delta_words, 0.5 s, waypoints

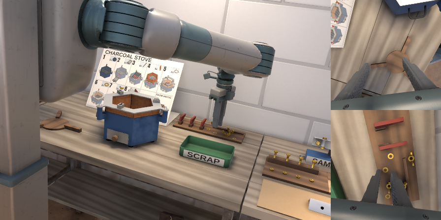R 282 533 1323, 0 100 0, 67 0 75, 24. L -340 402 1324, 0 100 0, 14 0 -99, 82. Base. Camera 589, 4 35 94, 99 -11 0

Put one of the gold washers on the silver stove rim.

R left 2 down 35 tipaway 0 L right 0 tipaway 0 B500500500
